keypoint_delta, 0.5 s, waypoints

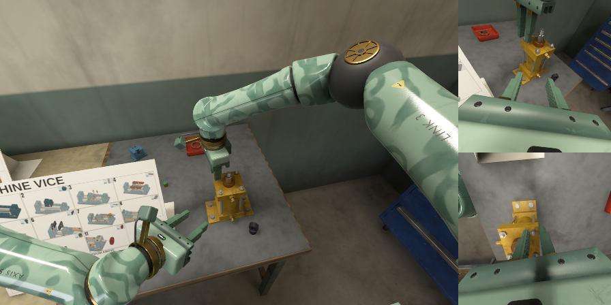R -40 455 388, 0 100 1, -38 -1 93, 21. L -86 449 228, 47 48 74, 84 0 -54, 48. Base. Head -13 44. Camera 622, 0 69 72, 100 0 0

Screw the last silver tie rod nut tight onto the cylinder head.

R502471497510499506488499493 L501500500 B500500500
